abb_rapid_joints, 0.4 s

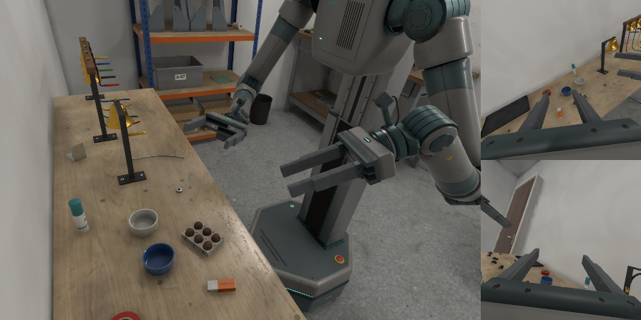R joints 18 19 -56 100 -106 -17 -59, 596 93 193, 70 66 27, 65 -75 13, 110. L joints -8 34 24 133 57 -65 162, 546 388 253, 85 -31 -43, -40 -91 -14, 60. Torso joints 853. Camera 851 703 584, -42 -70 -57, -88 46 9
T_ROB_R: MoveAbsJ [17.7,18.9,-55.9,100.5,-106.1,-16.9,-58.9], vmax, fine, tool0;
T_ROB_R: g_MoveTo 110.0;
T_ROB_L: MoveAbsJ [-8.3,34.0,24.4,133.3,56.8,-65.3,162.4], vmax, fine, tool0;
T_ROB_L: g_MoveTo 60.4;
Set_torso [852.6];

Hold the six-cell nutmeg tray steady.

T_ROB_R: MoveAbsJ [15.2,9.1,-51.8,90.9,-93.1,-9.9,-60.8], vmax, fine, tool0;
T_ROB_L: MoveAbsJ [3.1,23.6,18.1,126.7,46.9,-79.2,158.8], vmax, fine, tool0;
